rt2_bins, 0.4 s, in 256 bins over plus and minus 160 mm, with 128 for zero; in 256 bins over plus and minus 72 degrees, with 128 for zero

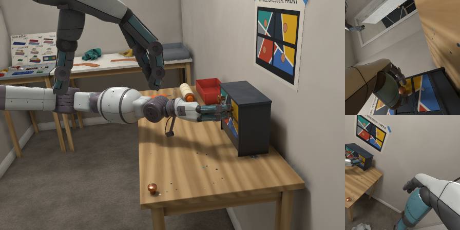R 687 -249 414, 0 0 -100, 100 0 0, 119, tips 21 -14 152, 30 130 154, 6 130 155. L 996 214 150, 100 0 -1, -1 95 -31, 27, tips 22 -34 153, 34 -81 154, 8 -82 154. Base. Camera 749 -716 536, 7 92 -38, 99 -10 -7

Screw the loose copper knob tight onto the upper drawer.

0 128 128 128 128 128 128 0 128 128 128 128 128 128 128 128 128 128 128 128 126 128 128 194 128 128 128 128 127 128 128 127 129 128 128 128
